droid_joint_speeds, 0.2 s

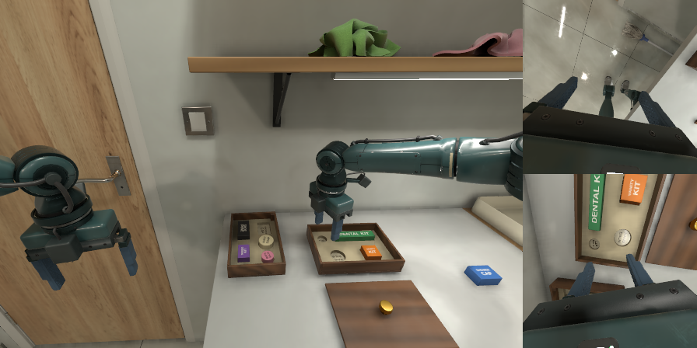R joints 108 46 -119 86 98 -76 117, 527 -303 106, 4 -9 -100, -99 -17 -2, 58. L joints 122 40 -125 103 -68 73 -128, 457 202 162, -1 0 -100, 0 -100 0, 110. Torso joints 402. Base. Camera 118 -22 509, 86 -21 -46, -24 -97 0

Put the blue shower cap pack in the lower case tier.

[0.18, 0.58, -0.15, 0.34, -0.27, -0.11, 0.02, 0.48, 0.00, 0.00, 0.00, 0.00, 0.00, 0.00, 0.00, 0.00, -0.002, 0.000, 0.000, 0.00]
